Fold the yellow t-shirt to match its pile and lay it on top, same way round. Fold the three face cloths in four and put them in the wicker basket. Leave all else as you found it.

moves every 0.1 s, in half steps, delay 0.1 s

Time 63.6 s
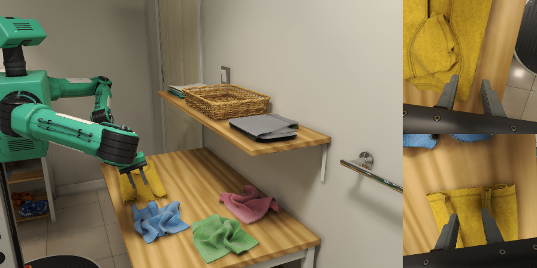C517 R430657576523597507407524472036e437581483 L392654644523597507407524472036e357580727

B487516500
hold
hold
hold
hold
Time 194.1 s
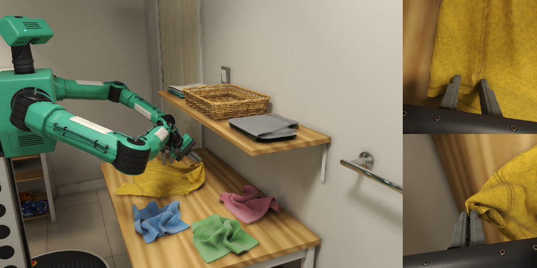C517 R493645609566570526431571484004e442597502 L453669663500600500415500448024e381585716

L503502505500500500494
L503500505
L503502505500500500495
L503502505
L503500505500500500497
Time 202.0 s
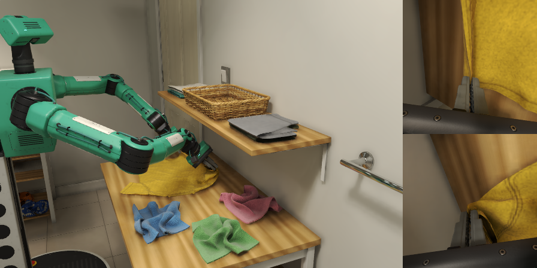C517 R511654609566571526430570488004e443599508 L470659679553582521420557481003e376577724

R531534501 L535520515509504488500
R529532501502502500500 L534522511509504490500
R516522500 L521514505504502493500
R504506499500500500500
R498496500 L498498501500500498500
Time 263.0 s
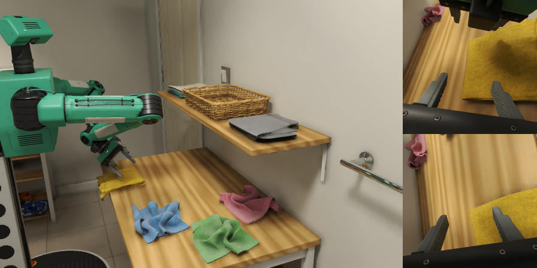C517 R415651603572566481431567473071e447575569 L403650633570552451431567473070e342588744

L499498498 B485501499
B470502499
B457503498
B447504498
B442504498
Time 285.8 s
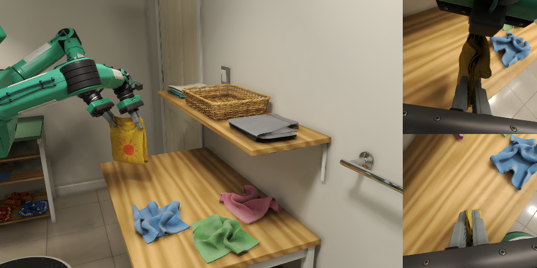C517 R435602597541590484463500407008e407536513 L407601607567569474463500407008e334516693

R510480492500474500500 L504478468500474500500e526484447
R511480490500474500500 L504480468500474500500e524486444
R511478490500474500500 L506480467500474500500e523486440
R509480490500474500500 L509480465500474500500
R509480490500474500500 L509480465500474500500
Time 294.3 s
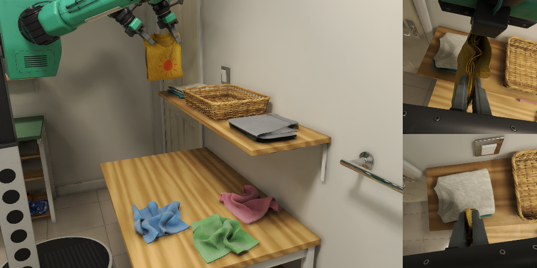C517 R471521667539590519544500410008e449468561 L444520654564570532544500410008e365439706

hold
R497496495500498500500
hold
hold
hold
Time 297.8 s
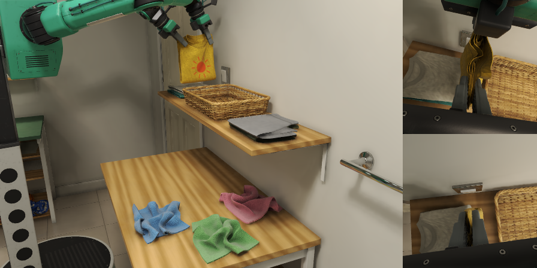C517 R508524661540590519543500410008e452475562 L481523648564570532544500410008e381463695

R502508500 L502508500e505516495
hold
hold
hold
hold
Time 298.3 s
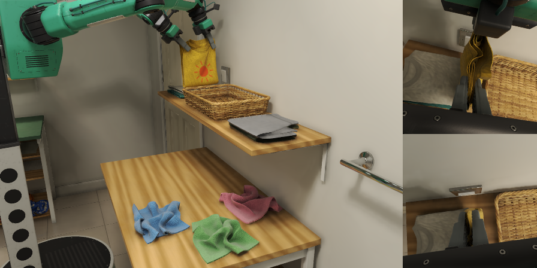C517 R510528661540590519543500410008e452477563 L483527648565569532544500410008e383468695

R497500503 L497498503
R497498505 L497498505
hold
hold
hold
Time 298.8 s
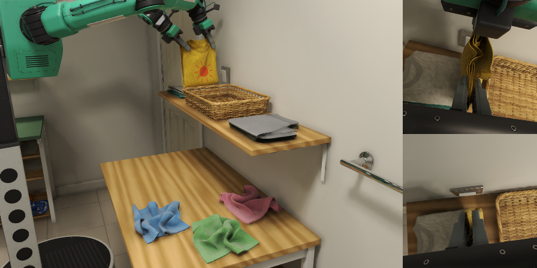C517 R511528661540590519543500410008e452477564 L484527648565569531544500410008e383468695

hold
hold
hold
hold
hold
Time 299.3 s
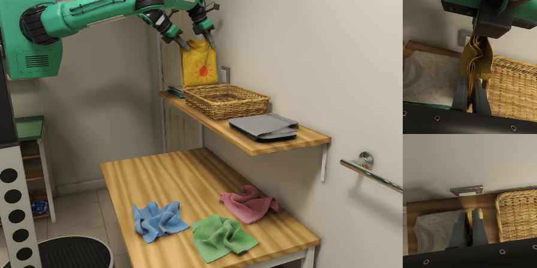C517 R511528661540590519543500410008e452477564 L484527648565569532544500410008e383468695

hold
hold
hold
hold
hold
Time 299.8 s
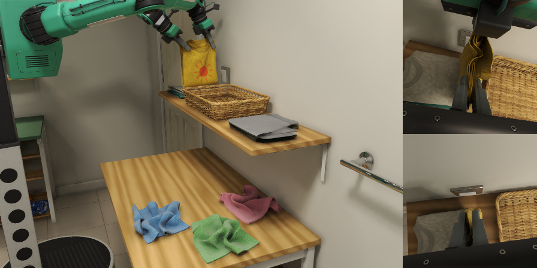C517 R510528661540590519543500410008e452477564 L483527648565569532544500410008e383468695

R491508512498500500500 L491508512
R486518523496500499500 L486518521498500500500
R485524527493500496500 L485524527493500496500
R487522526489500495500e502496540 L485522527487500495500
R485518525485500492500 L483518527485500492500
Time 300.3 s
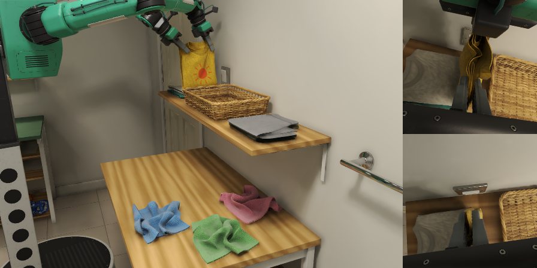C517 R509531665541590517543497410008e453478568 L482531652566569530544497410008e382468700

R481510528485500492500 L481514528485500492500
R480510530485500492500 L481512528485500492500e488506549
R483510529485500492500 L483512529485500492500e488508547
R483512529485500492500 L482512531485500494500e488512549
R483510529485500492500 L482512531485500494500e486512548
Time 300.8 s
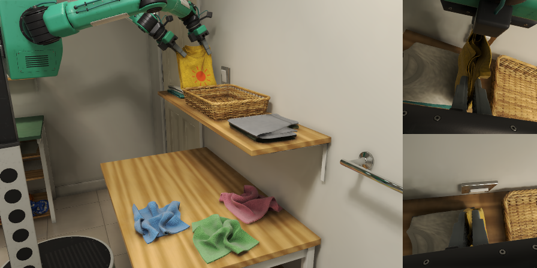C517 R505536672547588505542483411008e453476580 L478535659571568520543482411008e379469713

R483512529485500494500 L483512529485500492500
R482512531485498492500 L481512528485500492500
R483514529485500492500 L481514528485500494500
R483514527485500492500 L483514527485500494500
R483514527485500492500 L483516527485500492500
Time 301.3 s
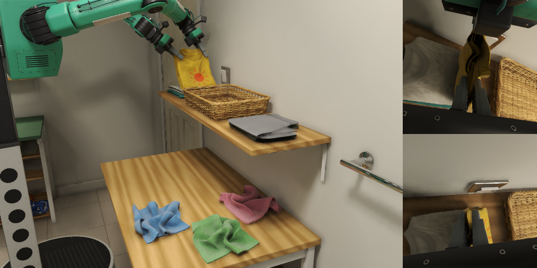C517 R502540680552585494541468414008e452476593 L475539667574566511541468415008e375472726

R483516527485500492500 L483518527485500492500e484526541
R483518527485500494500 L483518529487498493500
R483518527485500492500 L483518527487500493500
R484518525485500492500 L486520523485500492500
R486520523485500492500 L486522523485500492500
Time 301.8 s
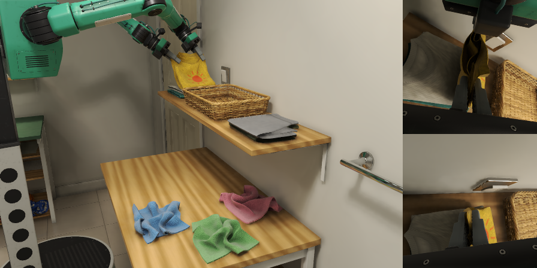C517 R498545687557580482539455420008e449478607 L471544674578562503539455419008e370479738

R486522521485500492500 L486522523485500492500
R486522521487500493500e480516555 L486524521485500492500
R487524519487500493500 L487526519487500495500
R487524517487500493500 L487526519487500495500e481540528
R487526517485500494500 L487526519485500492500e479544528
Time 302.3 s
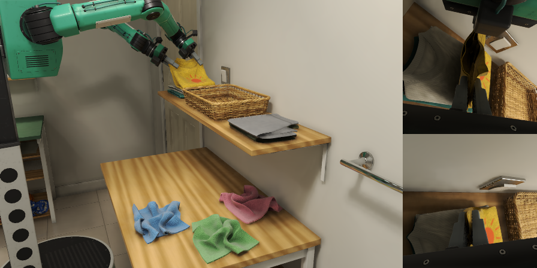C517 R496552693562573473535443426008e445481620 L468551680582557495536443426008e364490748

R489526518485500494500 L488528516485500492500
R490528516487500493500 L488530516487500493500
R490528516489500493500 L489528518489500493500
R488528514491500496500 L490530516491500496500
R488528514491500496500 L490528514491500496500
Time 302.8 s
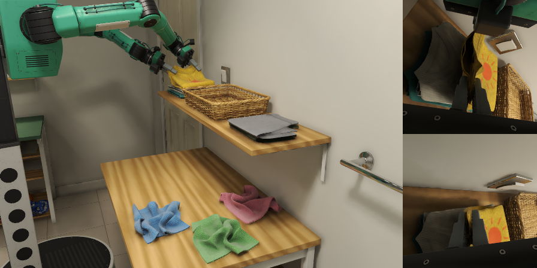C517 R493560698566566464532432434008e440489631 L466559685585551489532432434008e358503755

R491528512489500493500 L491530512489500493500
R491528510489500493500 L491530512489500493500e479546511
R494516507 L492518506e491524504
Le498504501
R499498496 L499498496
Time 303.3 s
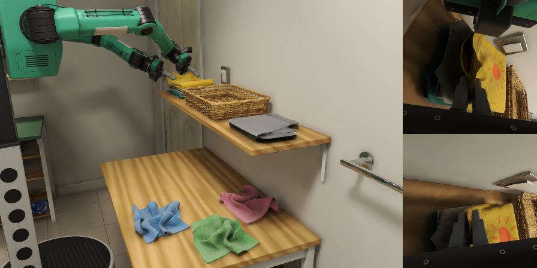C517 R491567702569560459529426439008e435497639 L464567689587546485529426440008e353514759

hold
hold
hold
hold
hold
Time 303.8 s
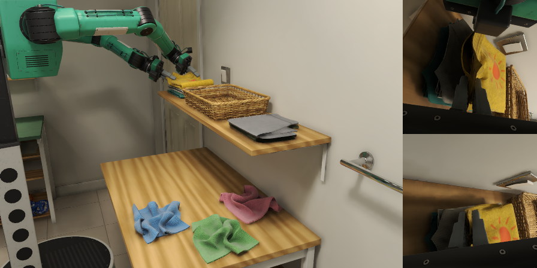C517 R491567702569560459529426439008e435497640 L464567688587546485529426439008e353514759

hold
hold
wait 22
R499498496500500500507 L499498498500500500507
hold
hold
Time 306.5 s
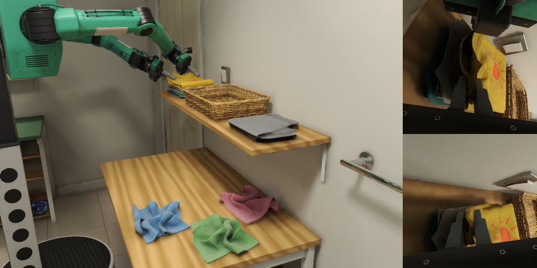C517 R491568702569560459529426439015e435497639 L464567688587546485529426439015e353514759

hold
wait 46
R497496497500500500509 L497498497500500500509
R497494497 L497496497
R496494501 L498494501500500500503
R491496512505500503500 L492494515505500503500
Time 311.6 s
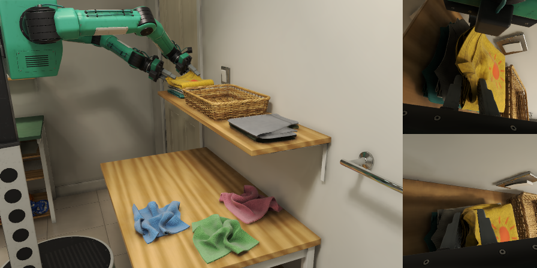C517 R491567702569560459529426439024e435496639 L464566688587546485529426440026e353514759

R485498525511500505500 L485498525511500505500
R482498531516500508500 L482500533516500508500
R480500530520498509500 L480502532520500511500
R483500527524498510500 L483498527524500512500
R486500523526500513500 L486500523524500512500e515444491
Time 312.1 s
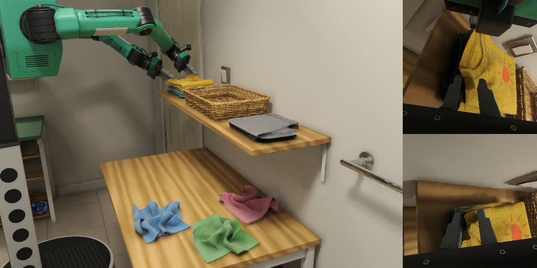C517 R488567709565569468533436431024e434496640 L461566696584554491533436431026e352506761

R486498521524500512500 L488498522524500512500
R486498523524500512503 L486496523524500512500
R484496525524500512500 L484496525524500512500
R485490525522500510500e504494493 L483490527522500510500e510450486
R486478521520500509500 L486480521520500509500
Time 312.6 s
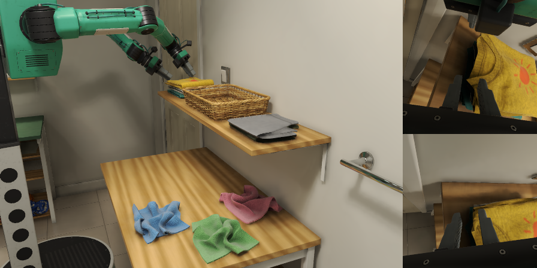C517 R484567716556581484539457418027e437495636 L457566703578563504539457419026e354492759

R487468517516500508500 L490468516518500509503
R491464510515500506500 L494464509515500508500
R495464503513500505504 L495464503513500507500
R497464497511498505500 L498464500511500505500
R497464497509498504500 L499464498509500504504e507460481
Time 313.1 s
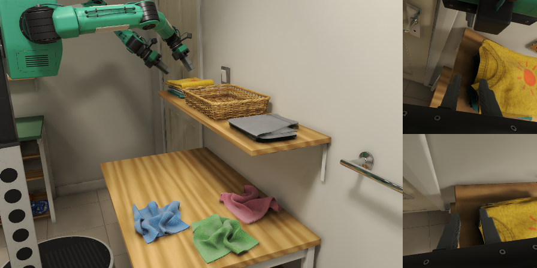C517 R482559720551586496541472413031e440490632 L455558707574566513541472413029e355479756

R499462496509500504500 L499462496509500504500
R502462492509500504504 L500460492509500504500
R503464486509500504500 L503462488509500504500
R501466486509500504500 L503466486509500504500
R500478490 L502478490
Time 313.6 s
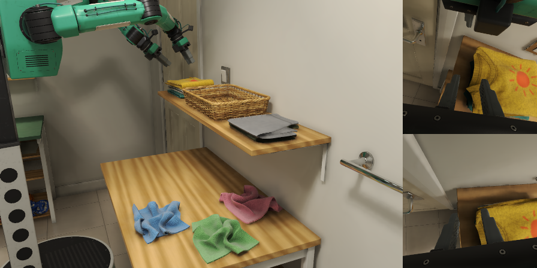C517 R483550719548588504543481412035e443486625 L456549705571568519542481411033e356468751

R500492494 L499492496502498500503
hold
L498498501500500500500
hold
hold
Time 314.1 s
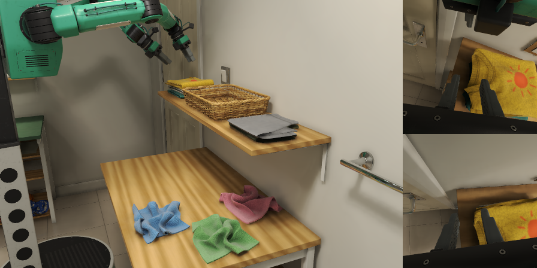C517 R484548718547588505543482411035e444485622 L456547705570568520543483411033e357466749

hold
hold
hold
R498498500
hold
hold
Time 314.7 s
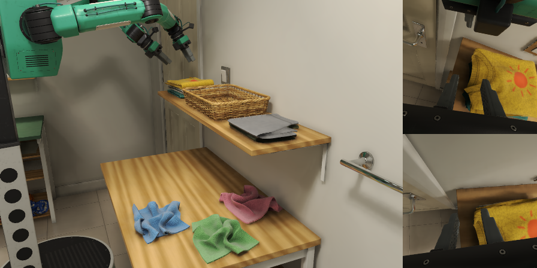C517 R484548718547588505543482411035e444485623 L456547705570568520543483411036e357466749

L499500496
hold
hold
hold
R486474482503502503500 L477470494500508506500e484470500
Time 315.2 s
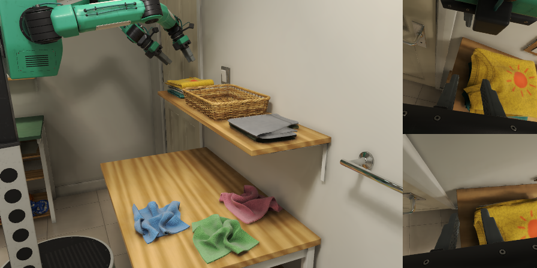C517 R484548718547588505543482411035e444485623 L457547704570568521543483411036e357466749

R476452465507504506503e512470462 L455442491503516513503e462440505
R470440453507504506500 L443428488502518515500e451434506
R469446451507504506500 L442436486502518515500e453444507
R471452450507506506500 L444450486502518515500
R476460449507506506500 L446462486504520517500
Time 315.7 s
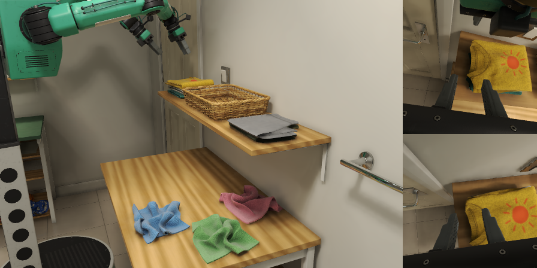C517 R478536708543590509541489409038e447477612 L445533702564575513532489406039e347453750

R479464445505506505500 L446470486504520517500
R478466441505508505503 L445474482504522516503
R475466436503508505500 L441476481504522516500e467480510
R474468432503508505500 L437476478502522515500e469482509
R477468428505508505500 L437478478502522515500e470488511
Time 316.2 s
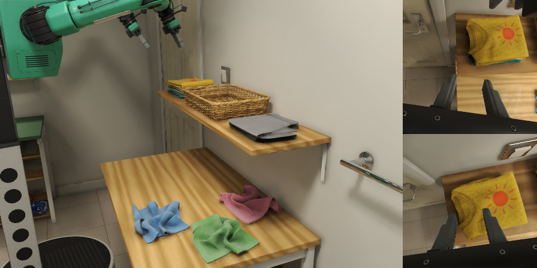C517 R472527693540591510535495406041e450472595 L430526698554584504514496401042e337445752

R479474427504508507503 L438484476504522516500e474496512
R480478423502508507500 L438490476504522516500e479498511
R482482425503508505500 L440494477503522513503e481500510
R487490453 L463496485502514509500
R492496484500502502500 L483500494
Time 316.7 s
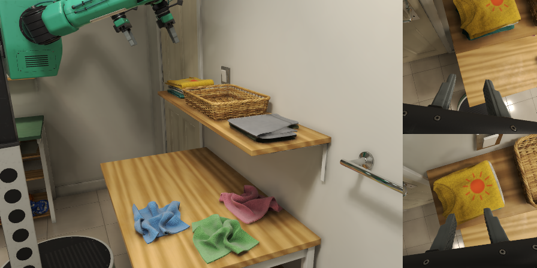C517 R467521673537592511528500404044e451469575 L414523692543590497494500400045e329442755

hold
hold
hold
hold
R497496497 L497496497
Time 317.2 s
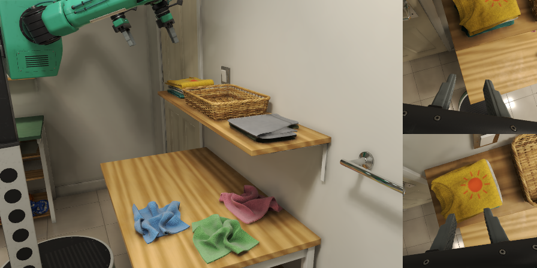C517 R467521673536593510528500404044e451469573 L414524692542591497493500400045e329442755

hold
hold
hold
hold
hold
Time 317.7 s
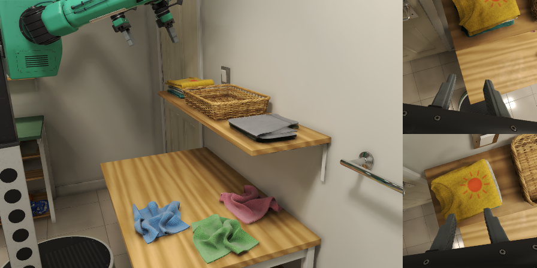C517 R467521673536593510528500404044e451469573 L414524692542591497493500400045e329442755

R497498497
hold
hold
hold
R481506477501512504500 L485512500501510502500
R462512453501526511500e498500475 L473526501502518507500
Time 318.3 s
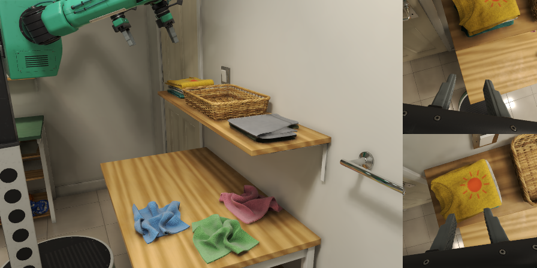C517 R467521673536593510528500404044e451469573 L414524692542591497493500400045e329442755

R454518443501532513500 L467532500502522509500
R456520446501532513500 L467532500502524507500
R459526449499532512500 L469534501502524507500
R460528453499530512500 L473536501502522509500
R462532455499530512500 L475538500502522509500e510524511
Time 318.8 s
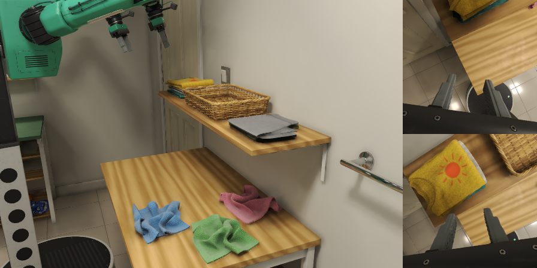C517 R457526660529596503501503400044e451471565 L407532692535593492474501403045e328448760

R466534456500532515500 L480538499502522509500e510522509
R467534459501532513500 L482540498502524507500
R468536461501532513500e499516477 L484542498504524507500
R471538466501530511500 L488542499504522507500
R475540469503530511500 L492542500505522505500
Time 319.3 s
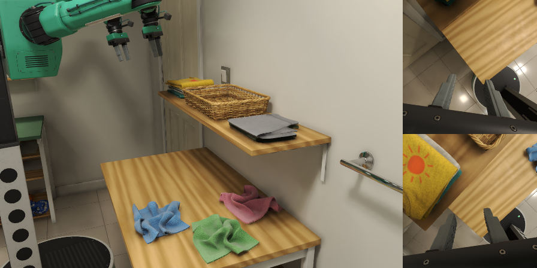C517 R449536649517598497472502404044e451475557 L402543692526596488454501411045e330454763

R478546472508530510500 L494546500507522504500
R480548474510532509500 L496546501507522504500
R479554476511530507500 L496548499508522502500e531520491
R479558478511530507500 L496550499510522502500
R481564479511530507500 L498550500510522502500
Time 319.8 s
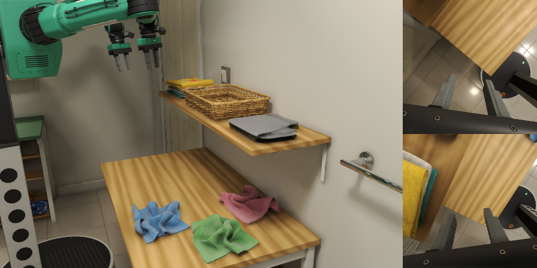C517 R443549641508600500446505416044e450483549 L401555693519598489437503423045e337461762

R483568479511532507500e495534472 L499552498508524502500
R484570482513530505500e492534473 L499554498508524502500
R487574484513530505500 L499556498510522502500
R489578487511530507500 L501556496510522502500
R490574489509528506500 L501554494508520502500
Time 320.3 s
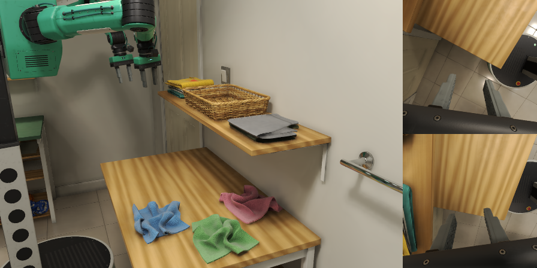C517 R440567636504599509424509435044e448493540 L402570692514599494422507438045e346468759

R493546494507518504500 L500534498504512501500e524518487
L498510500
hold
hold
hold
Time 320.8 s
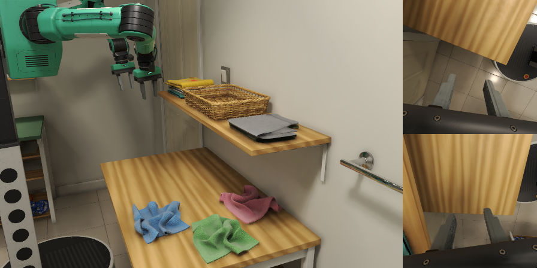C517 R439578635502599514416509447044e447498537 L403578691513599496416509447045e351471757

hold
B500498500
B498493498
B496484496
L497498495 B494475494
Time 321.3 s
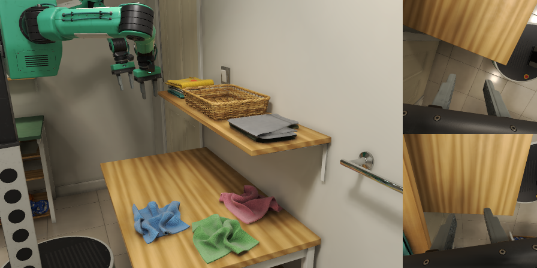C517 R439578634502599514416509447044e447498536 L403578691513599495416508447045e352471756

B493467493
B491460491
B489453489
B488447487
B486441486
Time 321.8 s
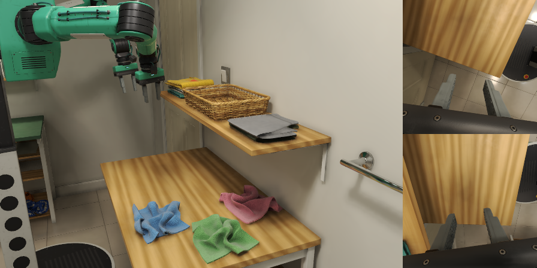C517 R445578612502599514414509449044e451498514 L411578670513599495414509449045e362471736

B485438485
B484435484
B484433483
B484431484
B484432484
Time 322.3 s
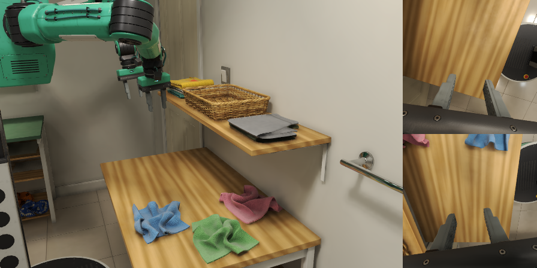C517 R456578571503599514412509454044e455498473 L425578631512599495412509454045e379471700

B484433484
B485436484
B486439485
B487444486
R497498503 B488449488
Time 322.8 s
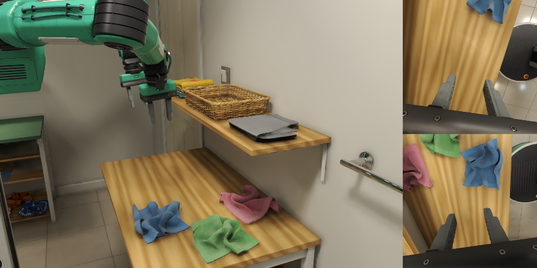C517 R464578528504599514409509460044e458498431 L437578589512599494409509459045e395471662

B489455489
B491463491
B493470493
B495478495
B497486497
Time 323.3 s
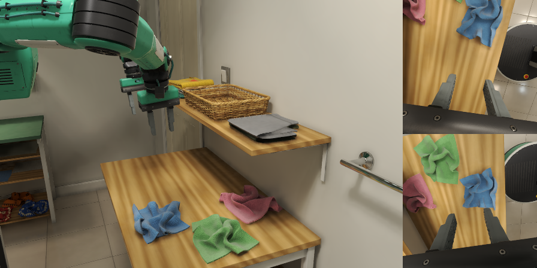C517 R468578500504599514408509463044e458498404 L443578562512599494408509463045e403471637

hold
hold
hold
hold
hold
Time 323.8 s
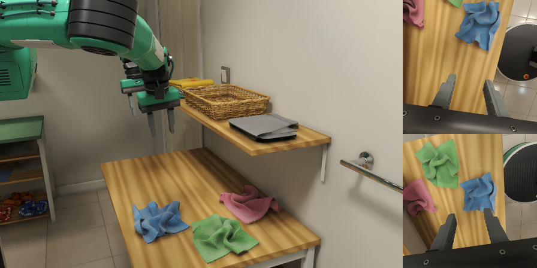C517 R468578497504599513407509463044e458498399 L443578559512599493407508463045e405471633

hold
R498502500 L498502500
R497510503e503514505 L497512503e500516502
R497524505e503528505 L497526503e500530502
R497536503e501540502 L497536503e500542500
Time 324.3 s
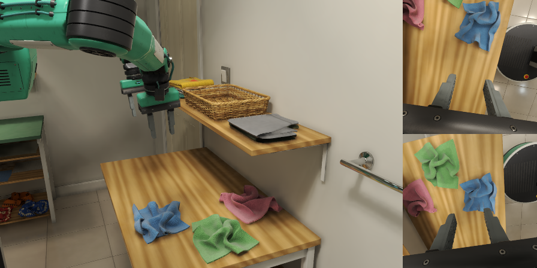C517 R468579496505599513407509463044e458499399 L443579559512599494407509463045e405472633

R498544500e501546502 L498544501e502548500
R496552499e503548503 L496552499e504552499
R496546501e503544505 L496548499e502550499
R498544501e503546505 L498544501e502548500
R498538501e501542502 L498538501e500542500
